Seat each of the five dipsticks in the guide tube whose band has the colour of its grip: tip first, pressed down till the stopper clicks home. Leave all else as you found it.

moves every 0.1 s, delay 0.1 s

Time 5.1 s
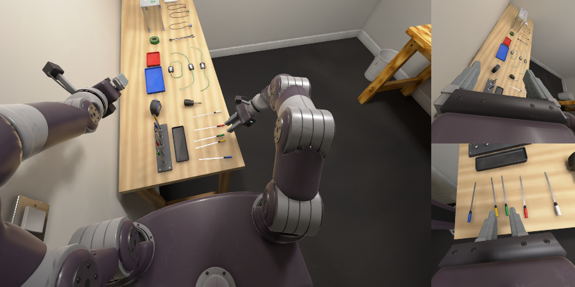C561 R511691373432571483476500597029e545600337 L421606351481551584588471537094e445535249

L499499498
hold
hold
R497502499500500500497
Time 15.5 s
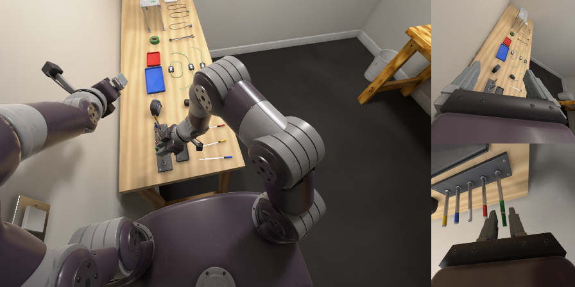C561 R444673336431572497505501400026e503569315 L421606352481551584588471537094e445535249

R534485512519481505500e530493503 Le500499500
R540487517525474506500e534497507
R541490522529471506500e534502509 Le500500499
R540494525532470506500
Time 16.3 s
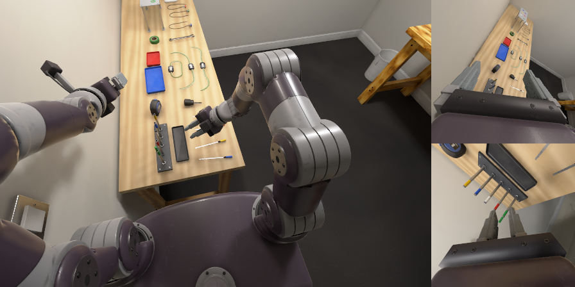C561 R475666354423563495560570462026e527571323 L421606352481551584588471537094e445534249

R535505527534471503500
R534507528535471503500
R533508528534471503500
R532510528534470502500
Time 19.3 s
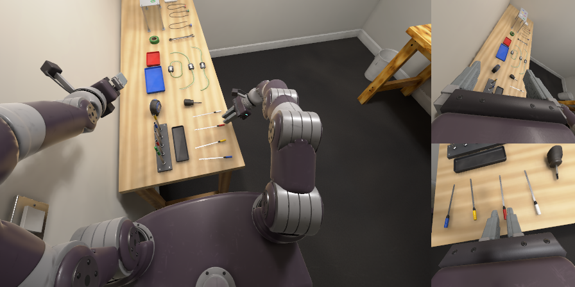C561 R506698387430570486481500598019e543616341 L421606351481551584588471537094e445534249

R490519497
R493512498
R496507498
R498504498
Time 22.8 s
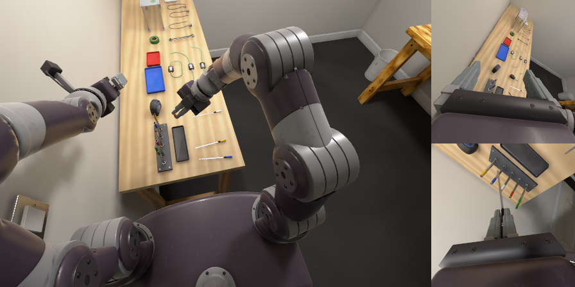C561 R459641353433574496554545429008e518552308 L421606352481551584588471537094e445534249

R471491481473531500500
R475494484476528500500
R479498488480523500500
R483500491485517501500
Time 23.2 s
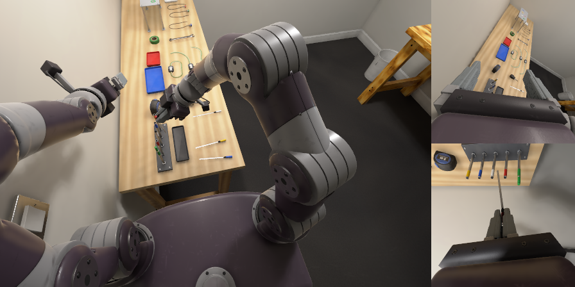C561 R447638345432574497516512402008e514550305 L421606352481551584588471537094e445534249

R488501495491510501500
R492502497
R496500498499501500500
hold
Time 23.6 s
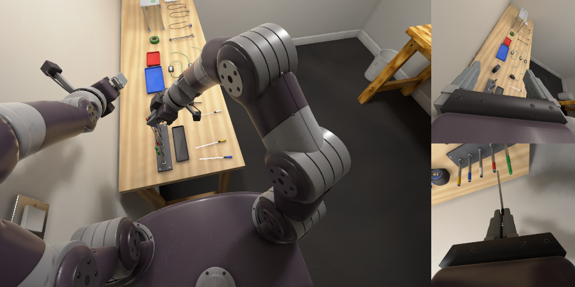C561 R442639343432573497504500400008e511550305 L421606352481551584588471537094e445534249

R501499499
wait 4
R501499500
hold
hold
R501499499
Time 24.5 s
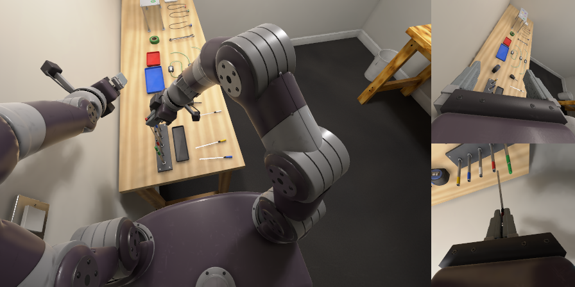C561 R442639344432573497504500400008e511550305 L421606352481551584588471537094e445534249

hold
R500500501
R499501505
R498503506
R497504505
R496504503499501500500
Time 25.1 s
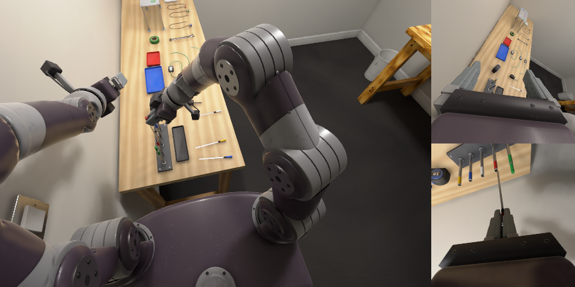C561 R441640346432573497504500400008e510552307 L421606352481551584588471537094e445534249

R495504501
R496504500
R497504499
R498506499
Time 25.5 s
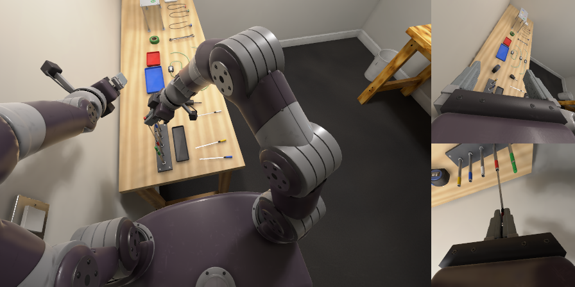C561 R439642347432573497503499400008e508554308 L421606352481551584588471537094e445534249

R500509499
R502516499
R503524499
R503533499
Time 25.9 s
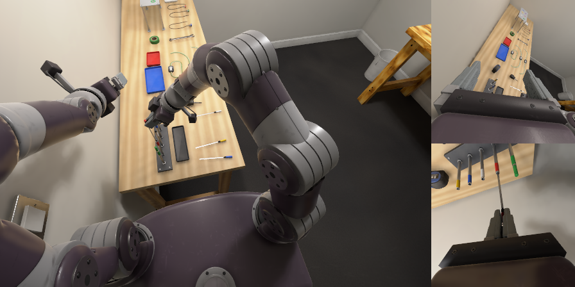C561 R439648347432573497503499400008e507558311 L421606352481551584588471537094e445534249

R502538499
R501538499501500500500e493528510 Le500499500
R501534499e494526507 Le500498501
R501527499
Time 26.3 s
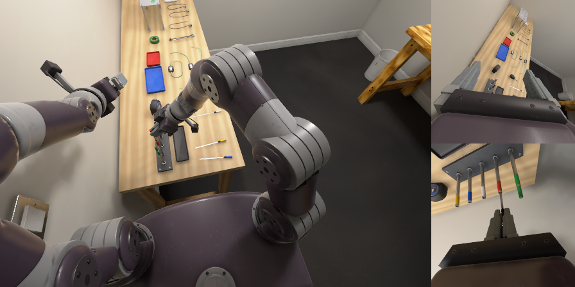C561 R439664346432573497504499400008e503568315 L421605351481551584588471537094e445534249

R502520498
R502515498
R501513499500500500500
R501512498
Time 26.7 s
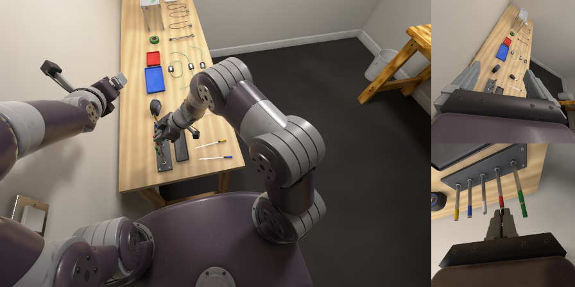C561 R439672347432573498503500400008e502574317 L421605352481551584588471537094e445534250

R501509498
R501510498
hold
hold
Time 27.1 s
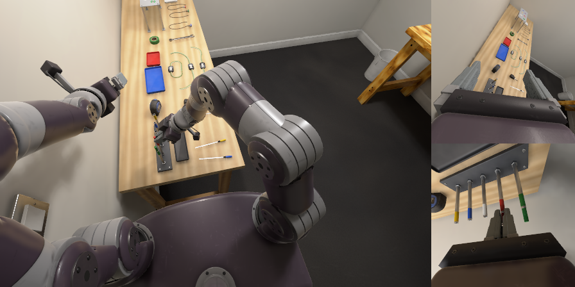C561 R439673347430571498504500400008e502575318 L421605352481551584588471537094e444534250

hold
R501505498499500497510
R501502498499500497519
hold
R501496499
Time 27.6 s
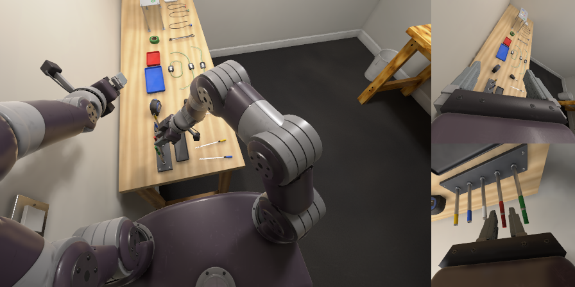C561 R439674346432573497504499400027e502575317 L421606351481551584588471537094e445534249

R507494500
R515490502503498500500
R526487508511490502500
R534485514519482503500
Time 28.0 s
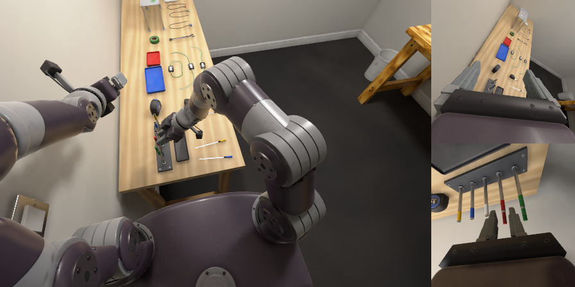C561 R445670348431573498509506401027e506572317 L421605352481551584588471537094e445534250

R539486521526475504500
R541490525530471504500
R540494528533470504500
R538497528533471503500
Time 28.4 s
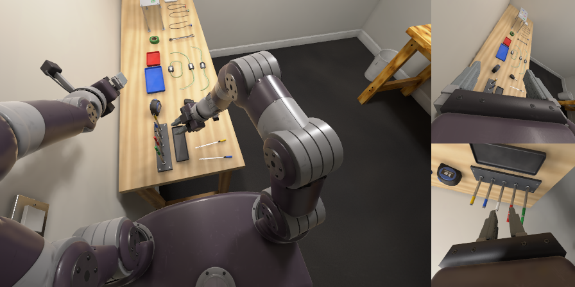C561 R461666358427569500543546422027e518571320 L421605352481551584588471537094e445534250

R537500529534471502500
R536502530534471501500
R535503531534472501500e522519509 Le500499500
R534505531535472500500
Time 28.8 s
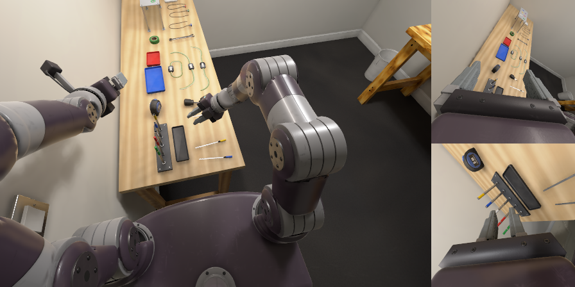C561 R476667371425566503564573476027e528577325 L421605351481551584588471537094e445534249

R534507531536472499500
R532508531535473498500
R531510532535472498500
R529512531535472497500
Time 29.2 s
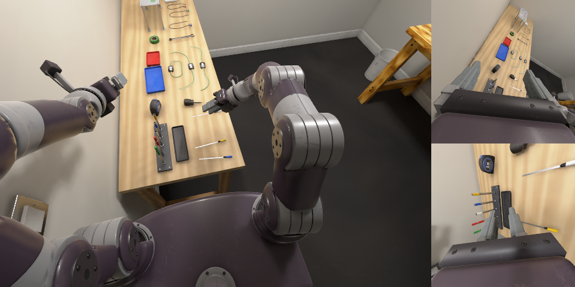C561 R490670385424565505561568541027e536587330 L421605351481551584588471537094e445533249

R528514531536472496500
R527515530536473496500
R525518529535472495500
R521520526533473494500
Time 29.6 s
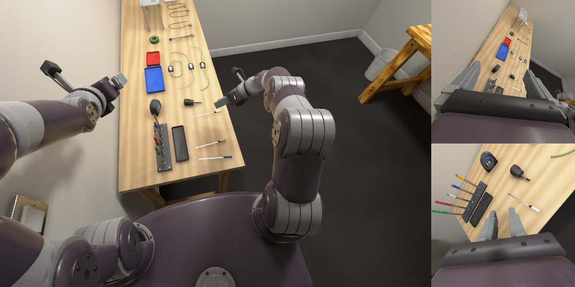C561 R502677397425566508536530588027e542601336 L421605351481551584588471537094e444533249

R515521523530476494500
R510521519527479495500
R505521513521483496500
R501519508516488497500e500521505 Le500499501
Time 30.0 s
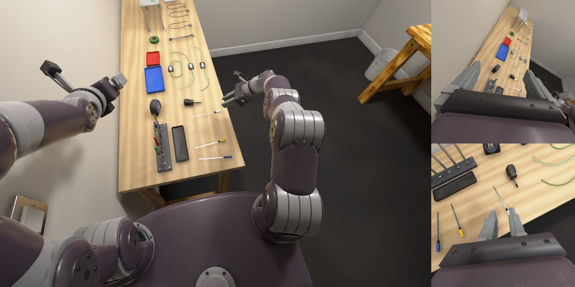C561 R507686406427568510506492600027e544615339 L421605351481551584588471537094e444533249

R498514504509493498500e499513504 Le500498501
R497509502
R498505500
hold
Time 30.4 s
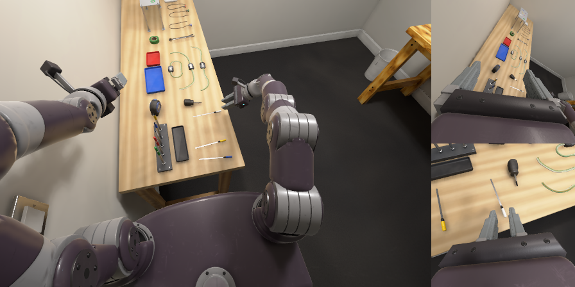C561 R507692407428569510499485599027e543620340 L421606351481551584588471537094e444533249

hold
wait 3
R499498499
hold
R499498499
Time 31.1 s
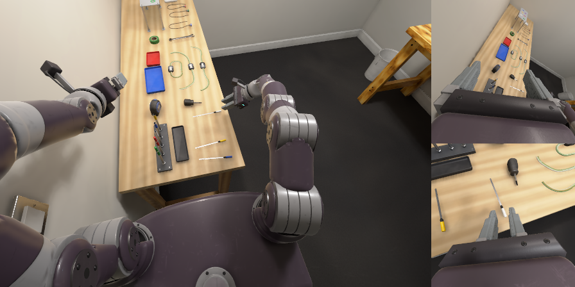C561 R506691407428569511500485599027e543620340 L421606351481551584588471537094e444533249

hold
hold
R497503500
R494508500501500500496
R490516501
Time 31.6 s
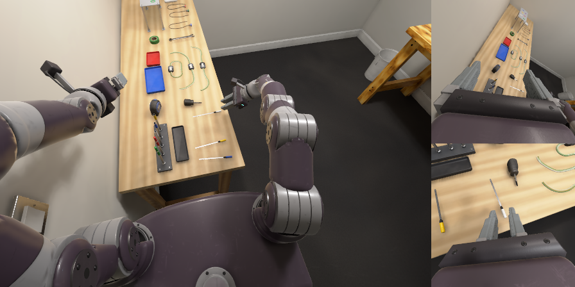C561 R505693407428569511500484599023e543621341 L421606351481551584588471537094e444533249

R487522501e493518505 Le500499501
R487523501e493517507 Le500498501
R490519501
R494513500500500499500
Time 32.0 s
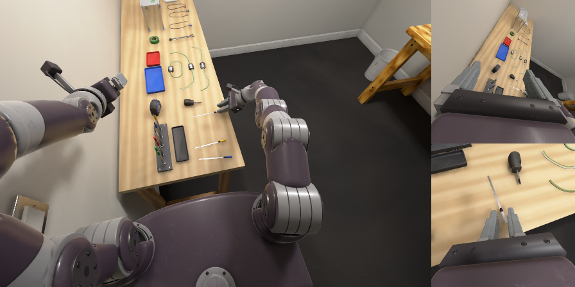C561 R500702408428569510499484599023e540629342 L421606351481551584588471537094e444533250

R496507500
R497503499501500500500
R499501499
R499501499500500500491
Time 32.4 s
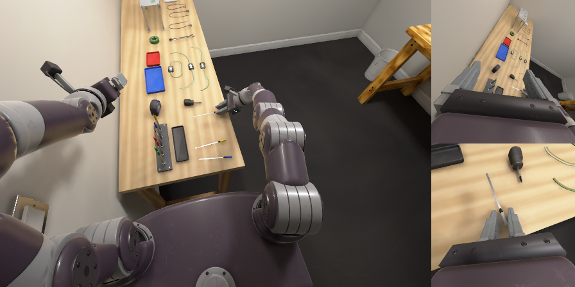C561 R499704409428569511499484599023e539631343 L421606351481551584588471537094e444533250

hold
R499501499500500500492
R499500499501500500494
R499500499501500500496
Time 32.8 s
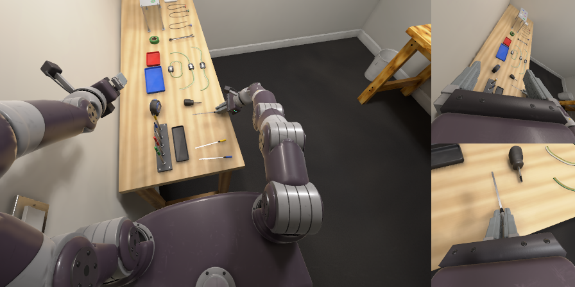C561 R499704409428569510499484599008e539631343 L421606351481551584588471537094e444533250

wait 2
R499500499500500500497
R499500499500500500497
R499500499500500500497
R499500499500500500497
R499500499500500500497
R499500499500500500497
R499500499501500500497
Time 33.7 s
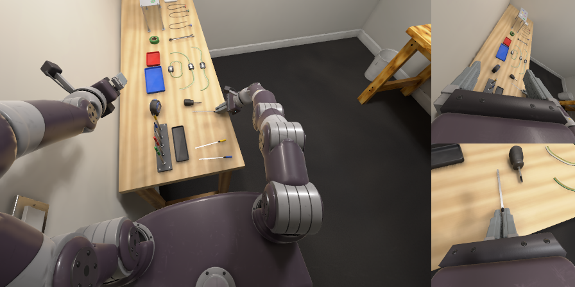C561 R499704409428569510499484599008e539631343 L421606351481551584588471537094e444533250

R499500499501500500497
hold
hold
R499491499
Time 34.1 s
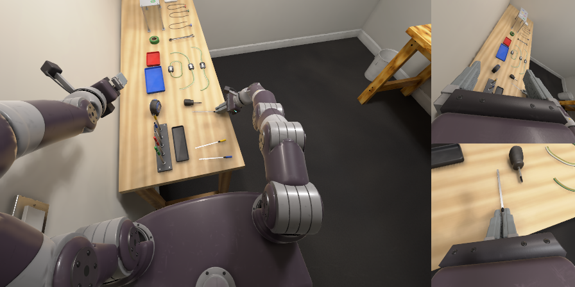C561 R499704409428569510499484599008e539631343 L421606351481551584588471537094e444533250

R498481499499502501500
R496463496492507501497
R493450491484514502497
R487441485476521503497
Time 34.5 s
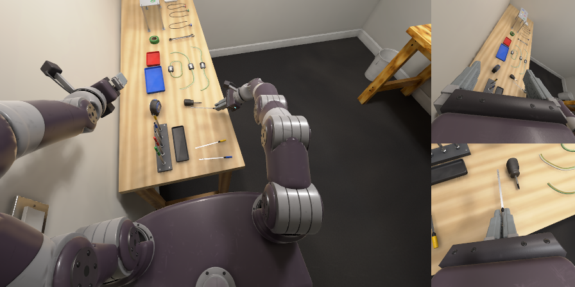C561 R497691407428569511510494599008e538615342 L421606351481551584588471537094e444533249

R482442480470525504500
R478445476467527505500
R475451474466529505500
R473456472465529504500
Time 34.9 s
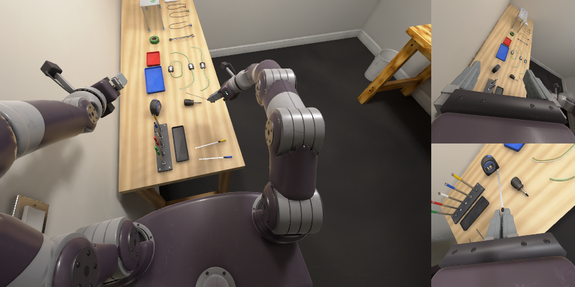C561 R489669398428569509546538581008e534590337 L421606351481551584588471537094e444533250

R472460471465529503500
R471464470465530503500
R470467469464530503500
R470471469465530502500
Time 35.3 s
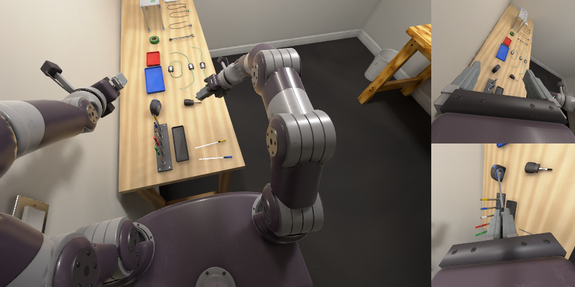C561 R477655386428569506568569527008e528573329 L421606351481551584588471537094e444533250

R469473469465530502500
R468475469465530501500
R469478469465530501500
R469481470466531501500
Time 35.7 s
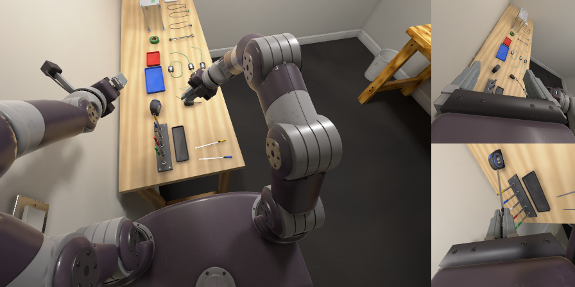C561 R464645374429570502564567462008e521562321 L421606351481551584588471537094e445533250

R468483471466531500500
R468485471466530500500
R470488473467529499500
R473491477471527499500
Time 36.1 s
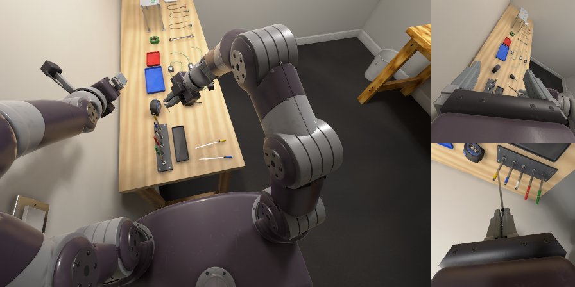C561 R451639362430571500535534413008e515555315 L421606352481551584588471537094e445533250

R476494481474524499497
R480498485479520500497
R484500489484515500497
R488501493490509500497
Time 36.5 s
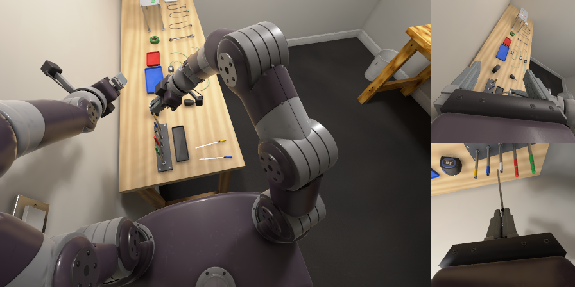C561 R442638356430572498507504400008e511554312 L421606352481551584588471537094e445533250

R492501496496504500497
R496501497499501500497
R499500498500500500497
R501499499500500500497
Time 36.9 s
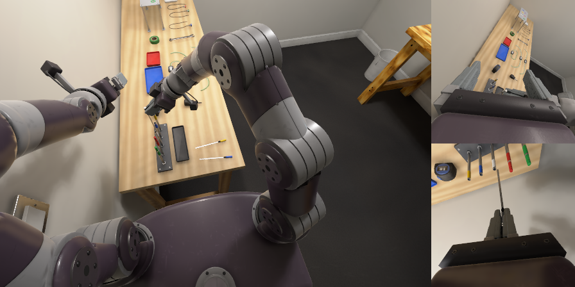C561 R439639355431572498503500400008e509554312 L421606352481551584588471537094e445533250

R501499499500500500497
R501499499500500500497
R501499500500500500497
R500501503500500500497
R499503505
R497503505501500500497
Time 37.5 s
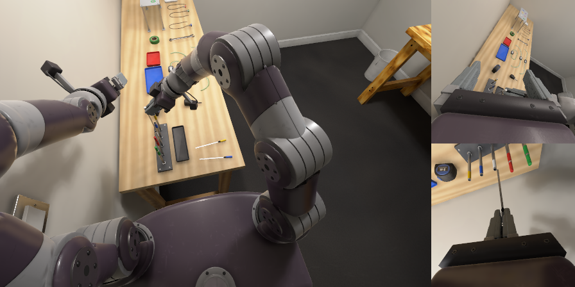C561 R439640356431572497503499400008e509555313 L421606352481551584588471537094e445533250

R497503503501500500497e498501502 Le501503498
R496504501500500500497
R496505499500500500497
R496504499
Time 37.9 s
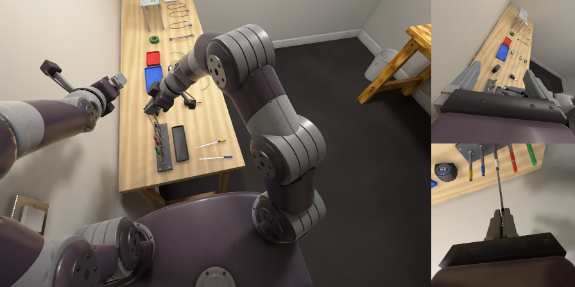C561 R437641357431572497503500400008e507557315 L421605351481551584588471537094e445533249

R497504499500500500497
R499507499500500500497
R501512499
R502521499
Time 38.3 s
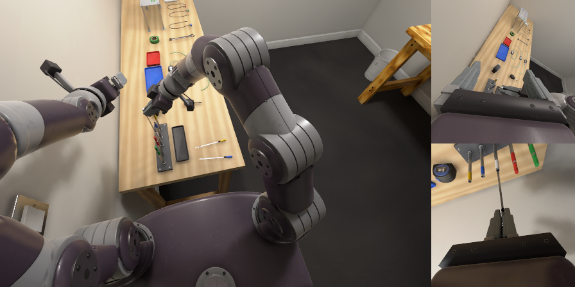C561 R436645358431572497503500400008e506559316 L421605352481551584588471537094e445533250

R503529499
R502535499
R502539498500500500497
R501536498500500500497
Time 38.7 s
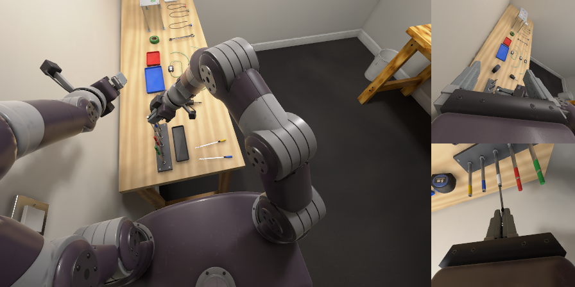C561 R437659358431572497504499400008e503567321 L421605351481551584588471537094e445533250

R501530499501500500497
R501523499
R502517498
R501514499
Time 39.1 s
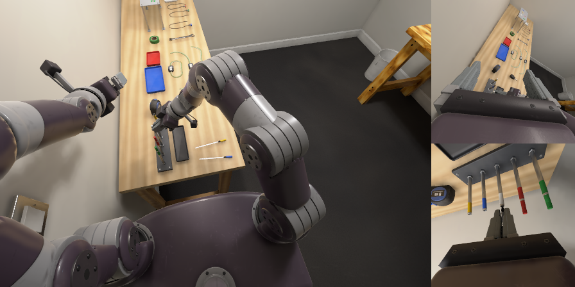C561 R437670358431572498504500400008e501574324 L421605351481551584588471537094e445533249

R501515499
R500514499
R499509499
hold
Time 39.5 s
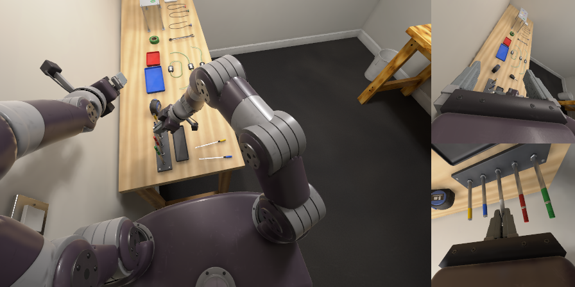C561 R436673358430571498504501400008e500578325 L421605352481551584588471537094e444533250

R500508499499501498500
hold
hold
hold
R500504499500500498510
